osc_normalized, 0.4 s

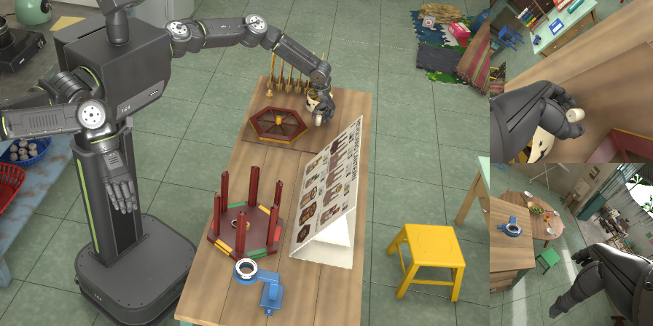R 432 -339 1200, 0 0 -100, 94 -34 0, 81, tips 13 -10 103, 18 89 104, 3 90 105, -11 90 102, -24 88 86. L 435 623 883, -26 -27 -93, -66 -65 38, 36, tips 13 -15 104, 18 -63 105, 3 -64 105, -10 -64 102, -23 -66 91. Base. Camera 1157 -877 2102, -43 61 -67, 79 62 6

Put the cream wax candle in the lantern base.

[0.000, 0.000, 0.000, 0.000, 0.000, 0.000, -1.00, 0.000, 0.000, 0.000, 0.000, 0.000, 0.000, 0.000, 0.000, 0.000, 0.000, 0.000, 0.000, 0.000, 0.000, 0.000, 0.000, 0.000, 0.000, 0.000, 0.000, 0.000, 0.43, 0.000, -0.035, 0.000, 0.000, 0.038, 0.000, 0.000, 0.045, 0.000, 0.000, 0.043, 0.000, -0.001, 0.046, 0.000, 0.000, 0.000, 0.000]
